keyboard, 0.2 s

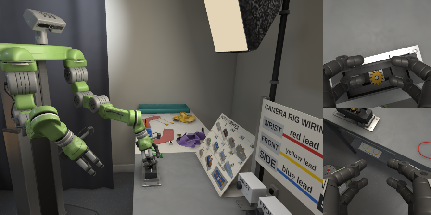R -246 414 721, 47 82 33, 57 1 -82, 34, tips 18 -25 147, 18 25 147, -18 25 147, -18 -25 147. L -28 539 986, 41 91 -5, -16 1 -99, 39, tips 18 28 131, 18 -28 130, -18 -28 131, -18 28 131. Base. Camera 604, 0 25 97, 100 -2 0

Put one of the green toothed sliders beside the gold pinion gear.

R> x1 L> d6 r28 w17 k1 l1 x10 thumb 0 -4 0 index 0 4 0 middle 0 4 0 ring 0 -4 0
